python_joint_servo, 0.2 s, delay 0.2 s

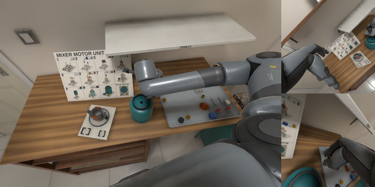R joints 51 67 -74 128 36 -99 125, 507 -224 1084, 1 -2 -100, 64 -77 2, 8, tips 17 34 123, 24 58 125, 6 58 125, -14 43 56. L joints 15 89 44 124 110 -103 25, 390 328 1486, 0 1 -100, -94 34 0, 96, tips 17 13 122, 29 -106 123, 6 -107 125, -18 -107 121. Torso joints 844. Base. Head -20 54. Camera 120 -25 1590, 56 -20 -80, -34 -94 0
right.servo_j([0.895, 1.172, -1.294, 2.238, 0.622, -1.725, 2.177])
right.gripper.move(0.008)
right.move_thumb(0.017, 0.034, 0.123)
right.move_index(0.024, 0.058, 0.125)
right.move_middle(0.006, 0.058, 0.125)
right.move_ring(-0.014, 0.043, 0.056)
left.servo_j([0.261, 1.547, 0.765, 2.170, 1.916, -1.801, 0.438])
left.gripper.move(0.096)
left.move_thumb(0.017, 0.013, 0.122)
left.move_index(0.029, -0.106, 0.123)
left.move_middle(0.006, -0.107, 0.125)
left.move_ring(-0.018, -0.107, 0.121)
torso.move(0.844)
base.move(0.000, 0.000, 0.000)
head.move(-0.343, 0.935)

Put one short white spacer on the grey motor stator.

right.servo_j([1.014, 0.929, -1.337, 2.180, 0.607, -1.785, 2.104])
right.gripper.move(0.000)
right.move_thumb(0.020, 0.054, 0.116)
right.move_index(0.023, 0.046, 0.120)
right.move_middle(0.006, 0.049, 0.120)
right.move_ring(-0.013, 0.042, 0.057)
